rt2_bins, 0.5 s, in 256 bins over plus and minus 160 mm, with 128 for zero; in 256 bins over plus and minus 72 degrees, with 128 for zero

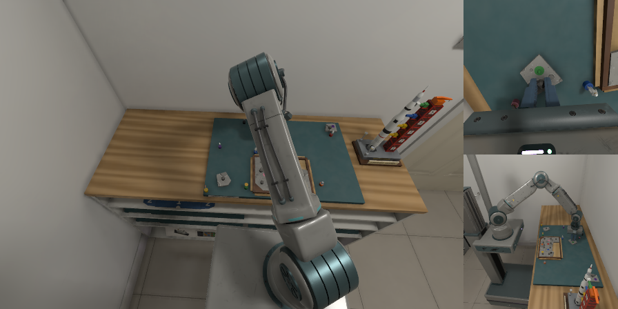R 615 81 43, 0 1 -100, -100 9 0, 12. Base. Camera -4 158 755, 57 6 -82, 10 -99 0

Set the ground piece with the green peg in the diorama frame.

0 126 126 147 128 128 133 254 128 128 128
